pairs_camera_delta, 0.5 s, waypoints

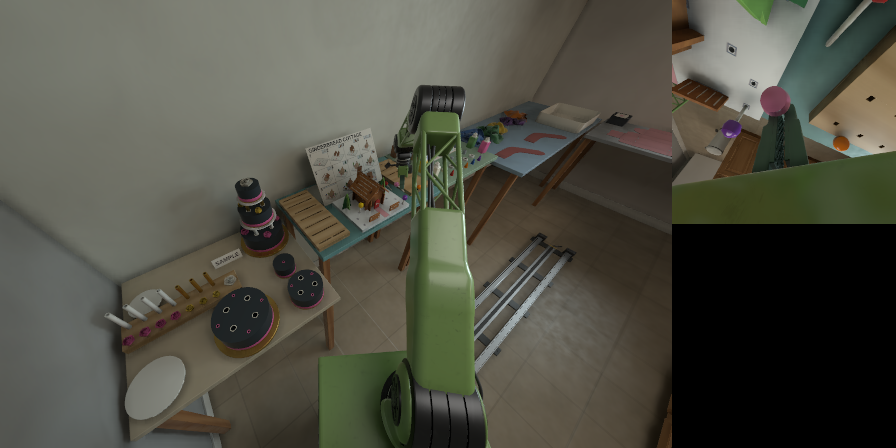R 352 -184 1201, 10 85 51, 23 -52 82, 5. Base. Camera 1632, 0 -70 -71

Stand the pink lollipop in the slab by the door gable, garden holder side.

position x=-48 y=+4 z=-22 rotation rx=+0.2 ry=-33.2 rz=+2.9 grip=-5 | base forward=+0 left=+0 turn_left=+0.0
